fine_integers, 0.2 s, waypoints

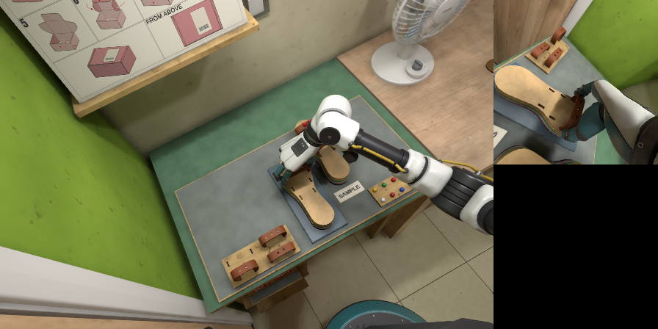R 502 -391 102, 7 -5 -100, 63 78 0, 80, tips 15 2 124, 23 98 127, 6 95 125, -10 43 56, -22 42 51. Base. Camera 348 -29 896, 33 -37 -87, -90 -40 -17
50194,-39130,10231,10221,28824,-437,7966,1466,153,12445,2308,9770,12673,618,9468,12543,-998,4321,5583,-2180,4165,5089,0,0,0

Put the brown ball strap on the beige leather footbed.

50290,-39303,10047,10385,29281,-140,6481,1422,1150,12489,2311,9759,12725,625,8662,12524,-1009,4347,5564,-2142,4165,5087,3,2,4
